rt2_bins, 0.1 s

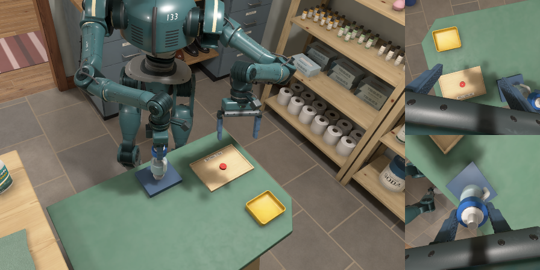R 496 61 171, 1 0 -100, 98 18 1, 53. L 499 314 284, 37 7 -93, 18 -98 0, 110. Base. Camera 1240 127 1038, -69 7 -72, -2 99 11

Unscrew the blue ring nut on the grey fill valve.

0 128 128 128 128 128 170 155 128 128 128 128 128 128 0 128 128 128
